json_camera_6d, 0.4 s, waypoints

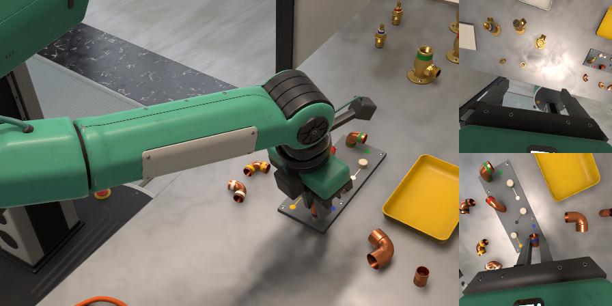R 125 73 857, 23 60 77, 61 52 -59, 16. L 264 -355 1004, 5 73 69, -52 60 -60, 110. Camera 688, -5 -73 -69
{"right": {"position": [0.125, 0.073, 0.857], "rotation": [0.754, -0.609, 0.244, 0.614, 0.523, -0.592], "gripper": 0.016}, "left": {"position": [0.264, -0.355, 1.004], "rotation": [0.852, 0.329, -0.406, -0.521, 0.603, -0.604], "gripper": 0.110}}

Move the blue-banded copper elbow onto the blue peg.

{"right": {"position": [0.128, 0.075, 0.862], "rotation": [0.770, -0.562, 0.303, 0.614, 0.519, -0.596], "gripper": 0.000}, "left": {"position": [0.264, -0.355, 1.004], "rotation": [0.852, 0.329, -0.407, -0.521, 0.604, -0.603], "gripper": 0.110}}
